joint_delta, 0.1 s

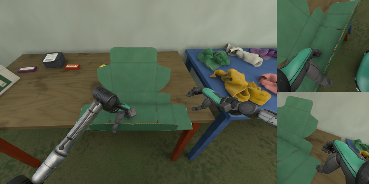R joints 15 72 -35 102 105 -11 -15, 516 -282 866, 27 47 -84, 92 12 37, 56, tips 15 12 125, 21 83 125, 4 83 125, -12 85 121, -27 87 109. L joints 25 15 -33 104 22 -91 6, 436 62 814, -24 16 -96, -81 51 29, 96, tips 16 8 123, 21 -105 124, 4 -106 125, -13 -107 122, -28 -104 102. Torso joints 278. Base. Head -2 40. Camera 120 -3 1335, 71 -3 -71, -3 -100 0

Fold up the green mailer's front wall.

R547516433511281549784504t499497500i500501500m500501500r500500500l500500500 L508494495466507490494499t499498500i500500500m501491499l500500500 B500500500
